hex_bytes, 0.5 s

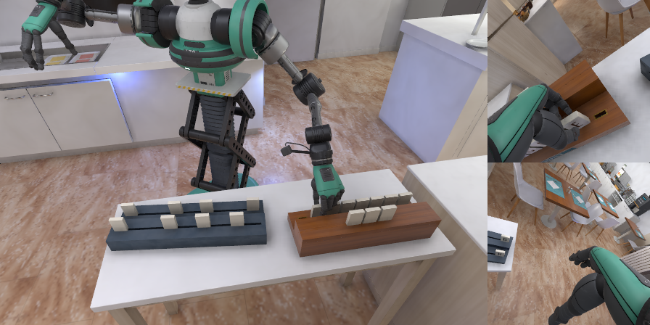R -551 264 810, 0 100 0, -40 0 -92, 96, tips 15 -12 123, 21 106 124, 4 106 125, -13 107 122, -28 104 102. L 202 656 558, 1 100 -2, -19 2 98, 14, tips 15 -27 124, 15 -67 125, 6 -43 71, -10 -40 63, -21 -38 57. Base. Camera 731, -3 64 77, 100 4 0

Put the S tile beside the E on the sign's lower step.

80080080080080080000080080080080080080080080080080080080080080080083F8156B2800800800DAD80080080080080080080180581D8007FF80D7FA7F9811800800800
